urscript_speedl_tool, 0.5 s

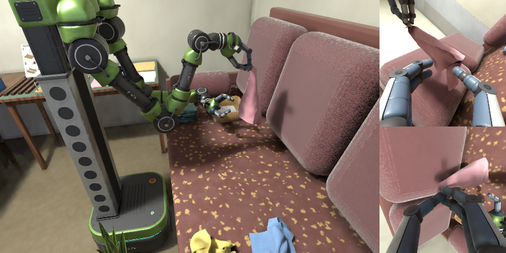R 224 310 921, 69 72 10, -68 68 -28, 0, tips 0 -5 145, 12 7 147, -12 2 147. L 165 531 988, 61 -39 -69, -22 75 -62, 39, tips 0 28 145, 12 -27 147, -12 -28 147. Base. Camera 1454, -3 55 84, 100 5 0

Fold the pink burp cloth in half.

speedl(in_tool([0.000, 0.006, -0.028, 0.00, 0.00, 0.00]), a=5) # right
rq_move(255) # right
set_thumb([0.000, 0.000, 0.000]) # right
set_index([0.000, 0.000, 0.000]) # right
set_middle([0.000, 0.000, 0.000]) # right
speedl(in_tool([0.008, 0.004, -0.005, 0.24, 0.15, 0.52]), a=5) # left
rq_move(176) # left
set_thumb([0.000, 0.000, 0.000]) # left
set_index([0.000, 0.000, 0.000]) # left
set_middle([0.000, 0.000, 0.000]) # left
set_base([0.000, 0.000, 0.000])
